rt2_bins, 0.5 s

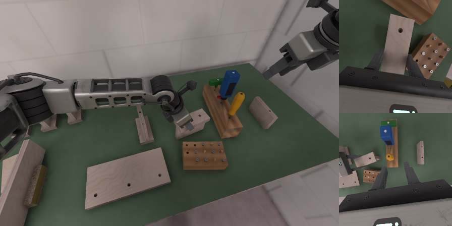R 456 -288 306, 38 13 -92, 33 -94 0, 42. L 444 -60 98, 19 -40 -90, -90 -43 0, 56. Base. Head 0 50. Camera 115 1 536, 64 0 -76, 1 -100 0

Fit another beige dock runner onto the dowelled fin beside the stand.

0 128 128 128 128 128 128 157 128 127 139 126 127 128 149 128 128 128 128 128
